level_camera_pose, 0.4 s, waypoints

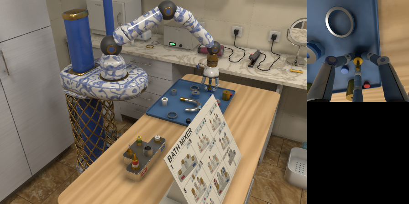R 316 786 1446, -1 100 1, 95 0 31, 19, tips 0 -17 146, 15 9 146, -16 9 146. Base. Camera 810, -1 52 86, 100 2 0
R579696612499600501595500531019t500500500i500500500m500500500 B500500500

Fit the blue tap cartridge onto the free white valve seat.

R579692611499600501595500531004t500509496i488493494m511494494
